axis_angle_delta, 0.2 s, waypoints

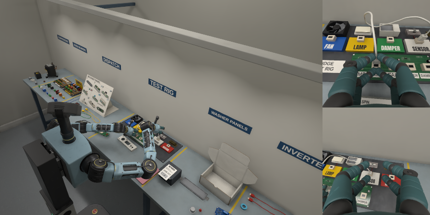R 676 -125 192, 77 14 -62, 17 -99 0, 27, tips 19 -22 131, 19 22 131, -19 21 131, -19 -21 131. L 607 80 68, 76 0 -65, 1 -100 1, 0, tips 19 8 131, 19 -8 131, -19 -5 131, -19 5 131. Base. Camera -241 -904 1219, 63 53 -57, 67 -74 5

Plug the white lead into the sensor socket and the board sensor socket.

right position: 0.0 0.0 0.0; gripper: 2.7; thumb: 0.0 0.0 0.0; index: 0.0 0.1 0.0; middle: 0.0 0.0 0.0; ring: 0.0 0.0 0.0
left position: -0.4 0.0 -0.7; rotation: 0.64 -0.64 -0.42 1.2; gripper: 0.0; thumb: 0.0 -2.6 -1.6; index: 0.0 3.8 -2.8; middle: 0.0 3.5 -2.8; ring: 0.0 -3.5 -2.7
base: 0.0 0.0 0.0
